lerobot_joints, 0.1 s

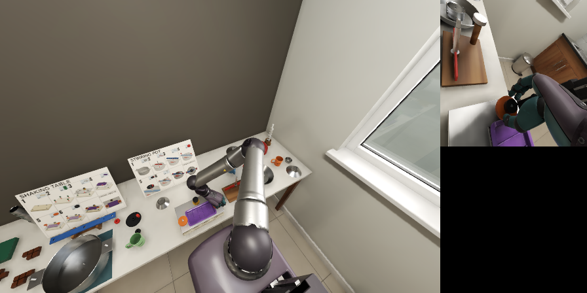R joints 37 87 52 105 94 -88 17, 372 -46 114, 0 -1 -100, -66 -75 1, 37, tips 15 21 124, 24 73 125, 6 73 125, -10 40 66, -21 39 60. Torso joints 900. Base. Camera 15 116 988, 63 -32 -71, -46 -89 0
{"j1.pos": 37.1, "j2.pos": 87.1, "j3.pos": 52.0, "j4.pos": 105.2, "j5.pos": 94.4, "j6.pos": -88.2, "j7.pos": 17.1, "grip.pos": 39, "thumb_x.pos": 15.1, "thumb_y.pos": 20.6, "thumb_z.pos": 124.4, "index_x.pos": 23.8, "index_y.pos": 72.5, "index_z.pos": 125.3, "middle_x.pos": 5.9, "middle_y.pos": 73.3, "middle_z.pos": 125.3, "ring_x.pos": -10.1, "ring_y.pos": 39.7, "ring_z.pos": 65.6, "little_x.pos": -21.2, "little_y.pos": 38.5, "little_z.pos": 59.5, "t1.pos": 900.0, "forward.pos": 0.0, "left.pos": 0.0, "turn_left.pos": 0.0}

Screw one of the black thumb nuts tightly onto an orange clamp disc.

{"j1.pos": 32.3, "j2.pos": 82.3, "j3.pos": 45.3, "j4.pos": 117.2, "j5.pos": 75.3, "j6.pos": -84.6, "j7.pos": 2.8, "grip.pos": 39, "thumb_x.pos": 15.0, "thumb_y.pos": 21.1, "thumb_z.pos": 124.4, "index_x.pos": 23.8, "index_y.pos": 73.0, "index_z.pos": 125.5, "middle_x.pos": 5.9, "middle_y.pos": 73.1, "middle_z.pos": 125.3, "ring_x.pos": -10.1, "ring_y.pos": 39.6, "ring_z.pos": 65.5, "little_x.pos": -20.9, "little_y.pos": 38.6, "little_z.pos": 59.6, "t1.pos": 897.3, "forward.pos": 0.2, "left.pos": 0.1, "turn_left.pos": 0.0}
